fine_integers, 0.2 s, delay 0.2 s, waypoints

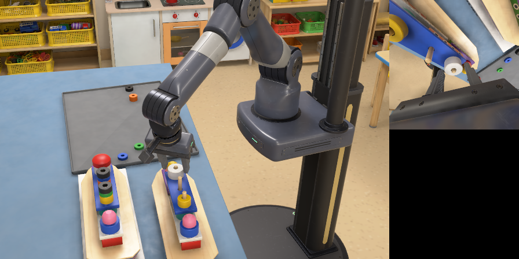R 489 250 145, -22 -27 -94, 78 -62 0, 49. Base. Camera 794 1232 865, -29 -81 -51, -94 34 0
48871,24965,14526,26530,12852,-4777,4855,0,0,0

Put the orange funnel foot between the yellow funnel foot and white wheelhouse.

48833,23389,16585,26571,12866,-4571,4855,13,-86,0
